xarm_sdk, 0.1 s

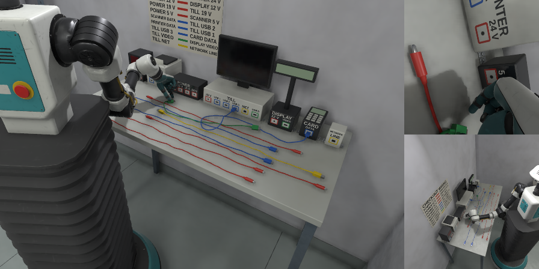R 554 -288 23, -22 -45 -87, 97 -15 -17, 19, tips 15 24 124, 15 73 125, 6 43 74, -10 40 66, -22 39 60. Base. Camera -674 -466 695, 81 1 -59, 3 -100 3
arm.set_servo_cartesian([553.9, -288.4, 22.9, -169.1, 28.2, 86.5])
arm.set_gripper_position(168)
arm.move_thumb(15.2, 24.1, 124.3)
arm.move_index(14.7, 72.8, 125.4)
arm.move_middle(6.3, 43.4, 74.3)
arm.move_ring(-9.5, 40.3, 65.8)
arm.move_little(-21.6, 38.7, 59.8)
base.move(0.0, 0.0, 0.0)

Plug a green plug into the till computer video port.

arm.set_servo_cartesian([553.3, -287.7, 23.1, -168.5, 28.2, 87.3])
arm.set_gripper_position(176)
arm.move_thumb(16.2, 24.1, 124.3)
arm.move_index(14.2, 72.9, 125.4)
arm.move_middle(6.2, 43.5, 74.6)
arm.move_ring(-9.6, 40.9, 65.1)
arm.move_little(-21.5, 38.7, 59.7)
